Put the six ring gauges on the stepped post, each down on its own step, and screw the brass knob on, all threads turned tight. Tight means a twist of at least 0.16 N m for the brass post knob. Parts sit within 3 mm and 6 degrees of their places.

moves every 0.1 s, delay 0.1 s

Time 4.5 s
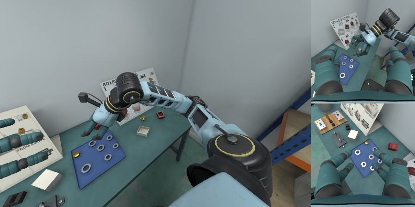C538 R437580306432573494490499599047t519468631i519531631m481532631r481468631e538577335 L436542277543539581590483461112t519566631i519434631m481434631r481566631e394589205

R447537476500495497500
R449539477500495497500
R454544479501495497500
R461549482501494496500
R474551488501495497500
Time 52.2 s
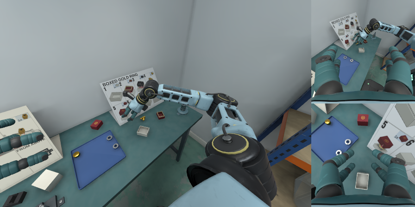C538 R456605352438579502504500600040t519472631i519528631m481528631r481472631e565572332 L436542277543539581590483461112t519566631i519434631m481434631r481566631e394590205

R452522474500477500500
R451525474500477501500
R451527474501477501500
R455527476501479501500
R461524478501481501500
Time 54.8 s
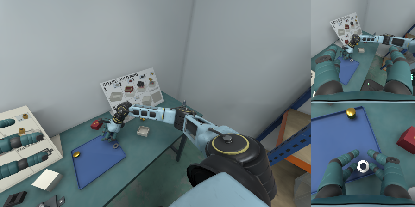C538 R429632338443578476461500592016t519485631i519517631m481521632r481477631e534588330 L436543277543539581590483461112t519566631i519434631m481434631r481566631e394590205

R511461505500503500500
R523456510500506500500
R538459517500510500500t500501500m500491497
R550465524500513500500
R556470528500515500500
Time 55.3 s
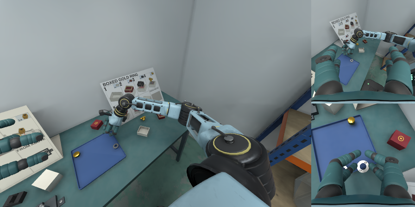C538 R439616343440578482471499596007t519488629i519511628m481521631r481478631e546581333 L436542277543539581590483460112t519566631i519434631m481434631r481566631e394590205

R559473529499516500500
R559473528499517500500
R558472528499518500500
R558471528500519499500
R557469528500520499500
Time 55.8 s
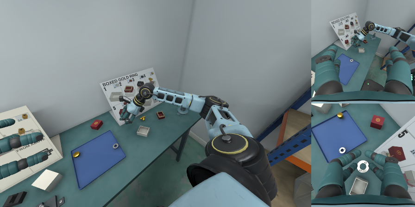C538 R463605356437578498496500600006t519489629i519511628m481521631r481478631e569571330 L436542277543539581590483460112t519566631i519434631m481434631r481566631e394590205

R557468528500521499500
R556467528500522500500
R555467527500523500500
R554466526500523500500
R553467525499523500500
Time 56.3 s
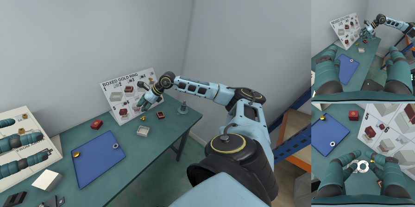C538 R487591368440578518528500596006t519489629i519511628m481521631r481478631e587555321 L436542277543539581590483460112t519566631i519434631m481434631r481566631e394590205

R552467526500524500500
R553470526500524499500
R554475526500524499500
R556483527500524499500e514480476
R557492529500524500500e512484478
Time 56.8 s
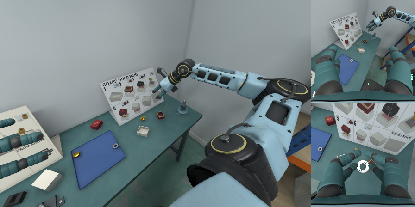C538 R508581379448578535557500582006t519489629i519511628m481521631r481478631e595542309 L436542277543539581590483460112t519566631i519434631m481434631r481566631e394590205

R558503529500523500500e510487480
R558513529500522500500
R557523528500520499500
R555531527500518499500
R552536526500517499500
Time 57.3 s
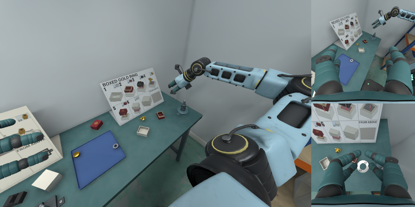C538 R535586393463578550581501558006t519489629i519511628m481521631r481478631e598538302 L436543277543539581590483460112t519566631i519434631m481434631r481566631e394590205

R550539525501516499500
R543537521501514499500
R534534516501511499500
R520524508500507499500
R509514503
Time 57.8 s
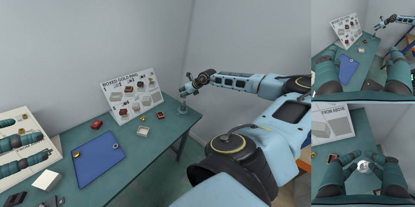C538 R552601402473578556591501542006t519489629i519511628m481521631r481478631e598538303 L436543277543539581590483461112t519566631i519434631m481434631r481566631e394590205

hold
hold
hold
hold
R501510500
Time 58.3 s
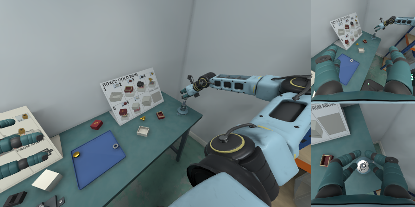C538 R553603402475578557591500541006t519489629i519511628m481521631r481478631e598538304 L436543277543539581590483461112t519566631i519434631m481434631r481566631e394590205

R502520501
R502527501
R501526500
R500522499
R500517498
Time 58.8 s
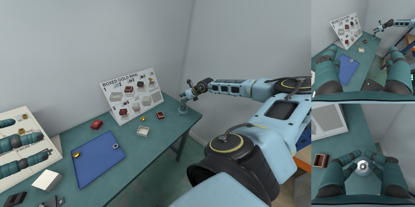C538 R553613403474578556591500541006t519489629i519511628m481521631r481478631e596541306 L436543277543539581590483461112t519566631i519434631m481434631r481566631e394590205

R500511498t500496500i500504501m500495498r500506498
R500506498t500490501i500511502m500501499r500500499
Rt500486502i500515503m500505500r500496500
Rt500488501i500513502m500506500r500495500
Rr500495500
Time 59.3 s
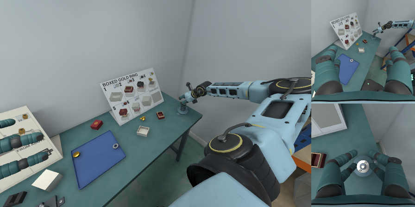C538 R553616403475578557591500541031t519476631i519523631m481525631r481475631e596542307 L436543277543539581590483461112t519566631i519434631m481434631r481566631e394590205

Rt500497500r500497500
Rm500501500r500499500
hold
R500491499
R500478499
R495465495501498500500
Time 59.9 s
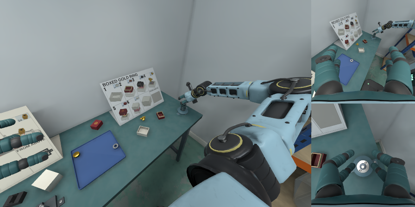C538 R553612403475578557591500541038t519473631i519527631m481527631r481473631e596541307 L436543277543539581590483461112t519566631i519434631m481434631r481566631e394590205

R486456488500495500500e506492487
R473458479500490500500e506493487
R461467470500486500500e505495489
R451477463500482500500
R447483460500480500500
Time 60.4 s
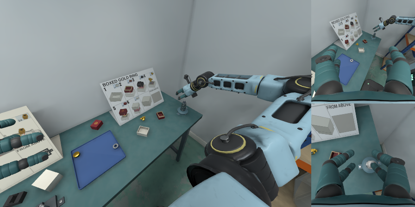C538 R539598393466578552583499556038t519473631i519527631m481527631r481473631e599537302 L436543277543539581590483461112t519566631i519434631m481434631r481566631e394590205

R445487459500478500500
R445490459499477500500
R445495459499476500500
R446499460499476500500
R449504462500476501500
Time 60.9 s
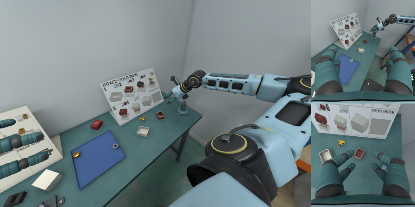C538 R516595376452579538560499580038t519473631i519527631m481527631r481473631e598539303 L436543277543539581590483461112t519566631i519434631m481434631r481566631e394590205

R451507463500476501500
R453510465500476501500
R454513466499475500500
R456515467499475500500
R457516468499476500500
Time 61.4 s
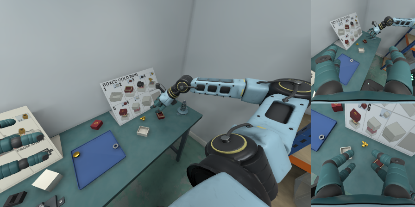C538 R496600362442579518529500596038t519473631i519527631m481527631r481473631e594546312 L436543277543539581590483461112t519566631i519434631m481434631r481566631e394590205

R457517468500476500500
R457517468500476501500
R456517468500476501500
R456516468500477500500
R455516467500477500500
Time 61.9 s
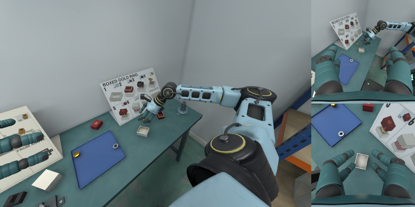C538 R479607350439579499497500600038t519473631i519527631m481527631r481473631e584559323 L436543277543539581590483461112t519566631i519434631m481434631r481566631e394590205

R455516467500477500500
R454517466500476500500e456533520
R453517466500476500500e451530518
R452517465500477500500
R451516464500477500500
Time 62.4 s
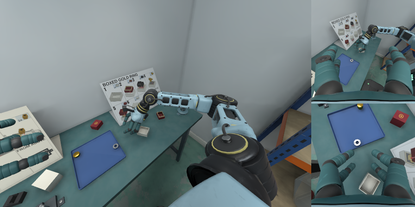C538 R459615336444579477463500593038t519473631i519527631m481527631r481473631e565573332 L436543277543539581590483461112t519566631i519434631m481434631r481566631e394590205

R453515466501478500500
R458513469501481500500
R469510476501486501500
R482505485500492501500
R493502493
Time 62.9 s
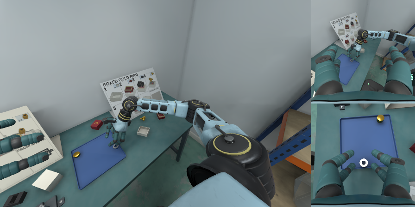C538 R443620324451579463440500580038t519473631i519527631m481527631r481473631e546581334 L436543277543539581590483461112t519566631i519434631m481434631r481566631e395590205

hold
hold
hold
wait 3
R501500500
R502500500
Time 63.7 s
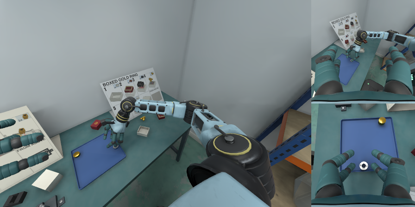C538 R442620324451579463440500580038t519473631i519527631m481527631r481473631e545581333 L436543277543539581590483460112t519566631i519434631m481434631r481566631e394590205

hold
hold
hold
R500513500
R500526500
R500534499
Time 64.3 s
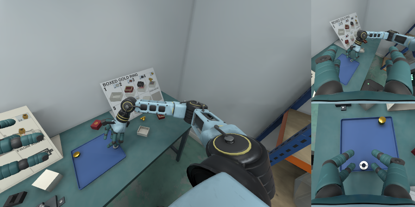C538 R442624324451579463440500580038t519473631i519527631m481527631r481473631e545583333 L436543277543539581590483461112t519566631i519434631m481434631r481566631e394590205

R500532499
R501522499
R501512499t500506500i500494500m500494500r500506500
R501505499t500512500i500488500m500488500r500512500
R500503499t500512500i500488500m500488500r500512500
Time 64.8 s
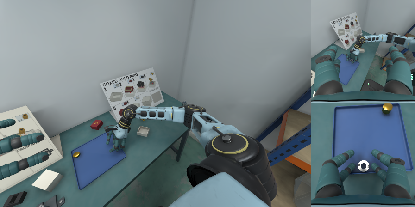C538 R442633324451579463440500580033t519476631i519524631m481525631r481475631e545586332 L436543277543539581590483461112t519566631i519434631m481434631r481566631e394590205

Rt500502499i500497499m500497499r500504499
R500500500t500501499i500496498m500493498r500507498
R500489500t500500499i500497498m500492497r500508497
R502475501t500502499
R512463507500504500500
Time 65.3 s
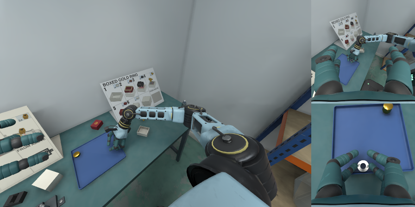C538 R442632324451579463440500580016t519483630i519515629m481521631r481479631e545585332 L436543277543539581590482461112t519566631i519434631m481434631r481566631e394590205

R525461515500509500500m500493498
R540468525500514500500
R550478533500518500500
R556485538500520500500
R557487539500521500500
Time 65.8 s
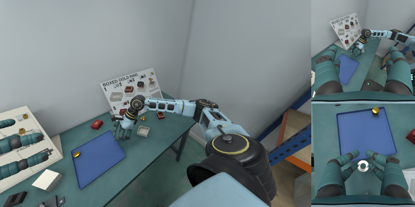C538 R456619333445579473455500589014t519484629i519514629m481521631r481479631e563576332 L436543277543539581590483460112t519566631i519434631m481434631r481566631e394590205

R558487539500521500500
R557487539500521500500
R557487539499521499500
R557488539499522499500
R557488538500522499500
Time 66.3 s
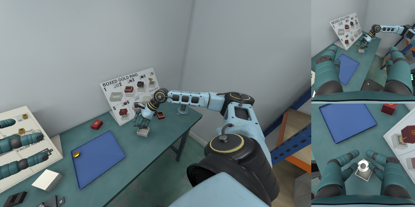C538 R482613352439579492488500599014t519484629i519514629m481521631r481479631e584560323 L436543277543539581590483460112t519566631i519434631m481434631r481566631e394590205

R557488538500522500500
R557487538501521500500e522467475
R557487539500521500500e519475476
R556487539500521499500e515478478
R556487539500522499500e512480480
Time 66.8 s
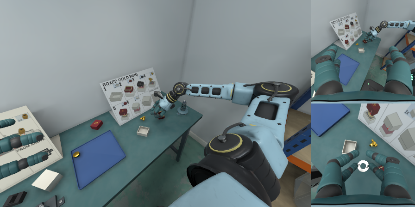C538 R504608368439579510516500599014t519484629i519514629m481521631r481479631e594546312 L436543277543539581590483460112t519566631i519434631m481434631r481566631e394590205

R556488538500522499500e509484483
R556488538500522499500
R556488538500521500500
R556489539501522500500
R557492539501522500500
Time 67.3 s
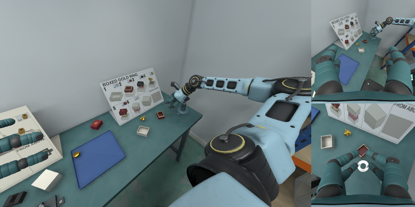C538 R528603385446579528546501589014t519484629i519514629m481521631r481479631e597540306 L436542277543539581590483460112t519566631i519434631m481434631r481566631e394590205

R556496538501522499500
R550499534500519499500
R541501529500516499500
R527501519500511499500
R515501509501507499500
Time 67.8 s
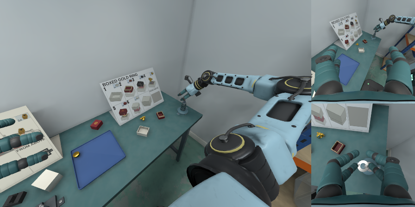C538 R551602401456579542570501571014t519484629i519514629m481521631r481479631e597541306 L436542277543539581590483461112t519566631i519434631m481434631r481566631e394590205

hold
R501499499
hold
R500499499
hold
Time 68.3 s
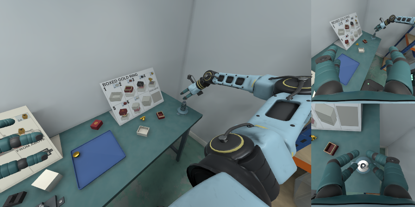C538 R552603402458579544572500569014t519484629i519514629m481521631r481479631e597540306 L436542277543539581590483461112t519566631i519434631m481434631r481566631e394590205

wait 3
R499498498
hold
R499498498
hold
hold
R500506498
R500514498
R500518498
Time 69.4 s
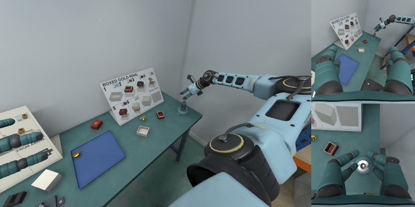C538 R552604402458579544572500569014t519484629i519514629m481521631r481479631e596541307 L436542277543539581590483461112t519566631i519434631m481434631r481566631e394590205

R500517499
R500514499
R500511498
R500508498t500497501i500503501m500496499r500504499
Rt500493502i500508502m500501500r500499500
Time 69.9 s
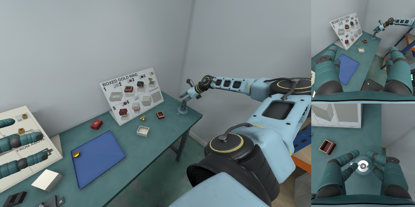C538 R552611402458579544572500569014t519484630i519514629m481521631r481479631e596542308 L436542277543539581590483461112t519566631i519434631m481434631r481566631e394590205

R499502498t500490501i500512502m500505500r500495500
Rm500505500r500495500
Rt500496500m500504500
Rm500502500
hold
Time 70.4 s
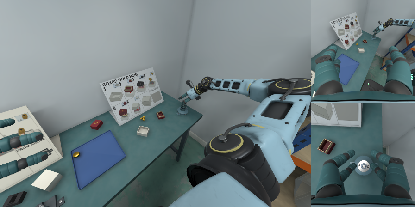C538 R552612402458579544572500569035t519474631i519526631m481526631r481474631e596542308 L436542277543539581590483461112t519566631i519434631m481434631r481566631e394590205

hold
R500485499t500498500i500502500m500501500r500498500
R497473497500499500500
R483470489500496500500
R466478478500492501500
R451490470500488501500
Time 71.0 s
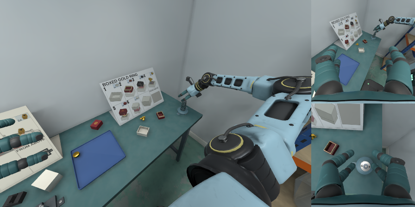C538 R545603398456579542568500573039t519472631i519527631m481527631r481472631e596540306 L436542277543539581590483461112t519566631i519434631m481434631r481566631e394590205

R444499467500487501500
R441505465500486501500
R440506464500486501500
R440506464500485501500
R441506464500486501500
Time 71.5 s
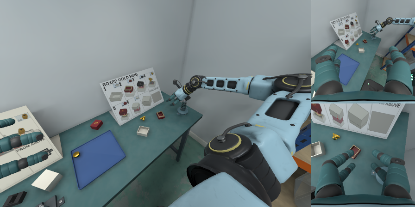C538 R523605385449579533554500584039t519472631i519527631m481527631r481472631e595539308 L436542277543539581590483461112t519566631i519434631m481434631r481566631e394590205

R441506464500486501500
R441506464500486501500
R440506464500486501500
R440506465500486501500
R441506465500486501500
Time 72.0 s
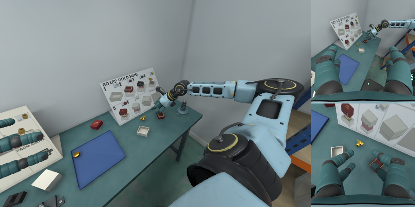C538 R494608369442579521534500594039t519472631i519527631m481527631r481472631e591549316 L436542277543539581590483461112t519566631i519434631m481434631r481566631e394590205

R441506465500486501500
R441506465500486501500
R441506465500486501500e464544523
R441505465500486501500
R440505465501486501500
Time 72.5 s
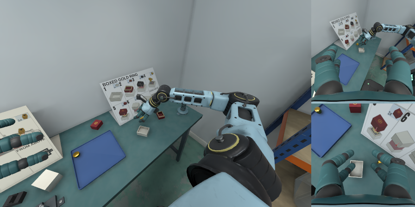C538 R469611355439578508514501599039t519472631i519527631m481527631r481472631e578567326 L436542277543539581590483461112t519566631i519434631m481434631r481566631e394590205

R440506465501486501500
R441506464500487501500
R441506465500487501500
R441506465500487501500
R441506465500486501500
